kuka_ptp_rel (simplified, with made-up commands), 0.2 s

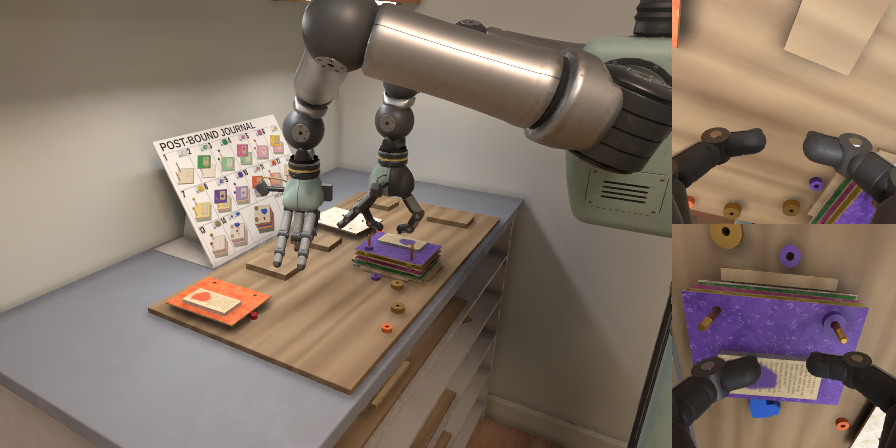R joints 102 7 -103 100 -77 10 173, 460 25 959, -1 0 -100, 99 16 -1, 28, tips 0 -24 129, 23 101 130, 0 22 131, -23 102 129. L joints 111 27 -123 93 -66 18 -99, 572 174 954, 0 -1 -100, 28 -96 1, 23, tips 0 21 128, 23 -101 131, 0 -19 131, -23 -102 130. Torso joints 749. Base. Camera 49 948 1373, 47 -80 -37, -86 -51 1

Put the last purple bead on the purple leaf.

R: PTP_REL {A1 -1.98, A2 -5.78, A3 -0.89, A4 -6.15, A5 0.92, A6 -0.70, A7 -0.24}
L: PTP_REL {A1 0.24, A2 1.79, A3 -3.42, A4 -4.90, A5 1.09, A6 1.69, A7 -10.05}
L: GRIP(22.2)
